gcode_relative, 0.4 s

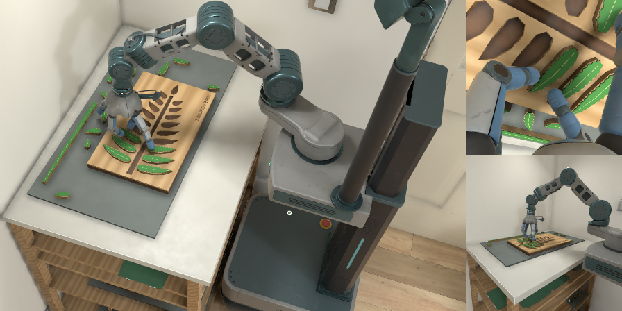R 633 104 61, -1 8 -100, 36 93 7, 21, tips 0 -21 158, 106 0 151, 0 18 157, -106 0 151. Base. Camera 91 1109 1491, 11 -58 -81, -95 -29 8

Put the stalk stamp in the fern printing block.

G91 G1 X-0.1 Y-0.2 Z2.5 A0.0 B0.0 C0.0 S21.0
M100 (thumb) 0.0 1.8 -0.5
M100 (index) 13.3 0.0 -10.1
M100 (middle) 0.0 1.0 0.0
M100 (ring) -13.2 0.0 -10.0
